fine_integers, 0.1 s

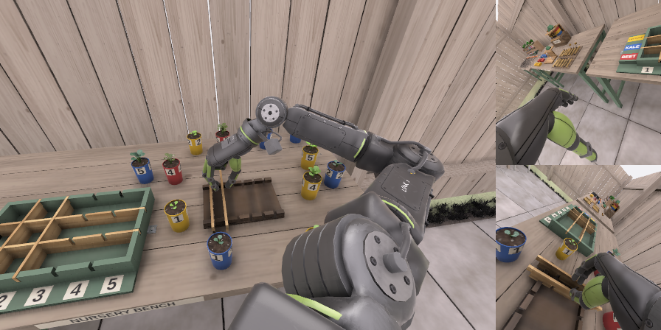R 339 -399 900, 8 7 -99, 76 64 10, 14, tips 15 32 124, 23 62 126, 6 62 125, -10 40 66, -22 39 60. L 450 328 1039, 1 -1 -100, -100 -9 -1, 96, tips 15 12 123, 21 -106 124, 4 -106 125, -13 -107 122, -28 -104 102. Base. Head -59 38. Camera 65 -74 1287, 41 -68 -61, -85 -52 0
33948,-39911,89964,13064,28067,1458,1450,1478,3229,12417,2343,6204,12579,626,6155,12532,-989,4003,6632,-2152,3915,5983,45041,32758,103852,23174,-21200,157,9600,1506,1197,12309,2109,-10566,12423,399,-10620,12530,-1254,-10688,12155,-2813,-10438,10221,0,0,0,-10249,6585

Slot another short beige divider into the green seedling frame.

34067,-39870,89993,13068,28064,1454,1461,1489,3206,12452,2345,6199,12580,619,6208,12533,-973,4014,6672,-2045,3917,5984,45037,32758,103861,23174,-21201,159,9600,1506,1197,12309,2109,-10566,12423,399,-10620,12530,-1253,-10688,12155,-2813,-10438,10221,11,10,0,-10249,6585
